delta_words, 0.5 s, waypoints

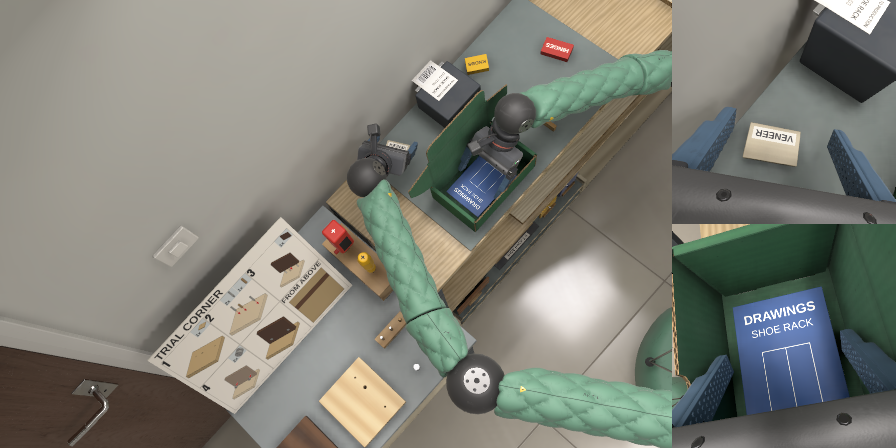R -6 1699 589, -39 82 -42, -72 1 69, 100. L -206 1678 692, 23 71 67, 95 0 -33, 86. Base. Camera 1751, -20 94 28, 98 21 0

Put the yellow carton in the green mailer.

R right 10 up 51 away 10 close 8 L right 0
